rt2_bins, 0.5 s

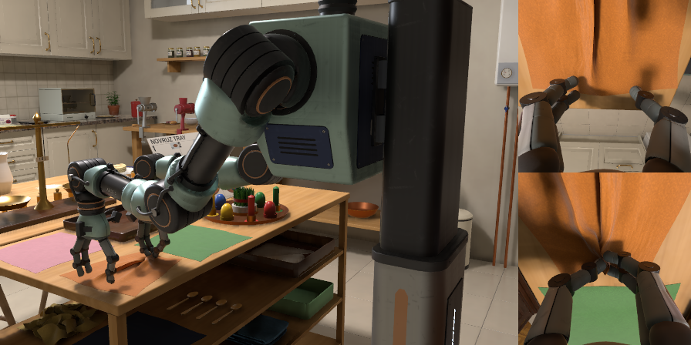R 619 -100 775, 0 3 -100, 100 0 0, 0, tips 0 -6 142, 12 6 144, -12 8 144. L 602 99 790, 1 -3 -100, -100 0 -1, 73, tips 0 46 146, 12 -45 147, -12 -44 147. Base. Camera -322 814 1226, 54 -82 -18, -84 -55 0

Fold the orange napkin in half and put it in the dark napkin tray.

0 128 128 128 128 128 128 255 128 128 128 128 128 128 128 128 128 132 124 120 129 127 128 106 128 128 128 128 128 128 128 128 128 128 128 128
